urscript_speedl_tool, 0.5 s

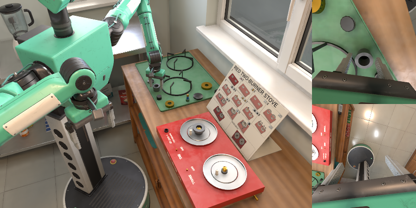R -214 573 550, 0 100 1, -73 0 -69, 110. L -56 1018 1369, 0 100 -1, -92 0 40, 62. Base. Camera 1055, -4 65 76, 100 6 0

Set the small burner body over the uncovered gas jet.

speedl(in_tool([0.000, 0.000, 0.000, 0.00, 0.00, 0.00]), a=5) # right
rq_move(0) # right
speedl(in_tool([0.000, 0.001, -0.016, 0.00, 0.00, 0.00]), a=5) # left
rq_move(176) # left
set_base([0.000, 0.000, 0.000])
